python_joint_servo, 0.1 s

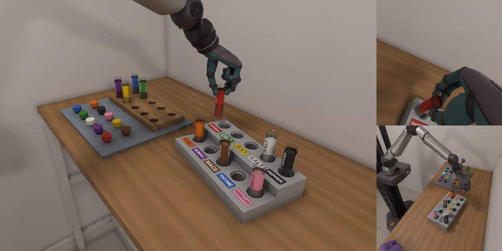R joints -26 46 -32 77 13 28 17, 709 45 162, 0 0 -100, 95 -30 0, 17, tips 15 31 124, 24 65 125, 6 61 125, -10 42 56, -22 42 51. Torso joints 684. Base. Camera 184 -438 435, 57 67 -48, 77 -64 2
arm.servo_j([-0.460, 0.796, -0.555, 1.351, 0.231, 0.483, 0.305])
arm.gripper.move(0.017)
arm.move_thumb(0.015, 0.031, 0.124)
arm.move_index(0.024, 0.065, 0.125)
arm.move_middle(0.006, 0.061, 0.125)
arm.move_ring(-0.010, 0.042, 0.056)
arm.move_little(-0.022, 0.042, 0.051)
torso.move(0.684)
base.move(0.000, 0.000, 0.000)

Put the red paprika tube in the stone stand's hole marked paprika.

arm.servo_j([-0.400, 0.807, -0.520, 1.360, 0.242, 0.446, 0.259])
arm.gripper.move(0.002)
arm.move_thumb(0.016, 0.052, 0.117)
arm.move_index(0.022, 0.053, 0.122)
arm.move_middle(0.005, 0.051, 0.120)
arm.move_little(-0.021, 0.041, 0.052)
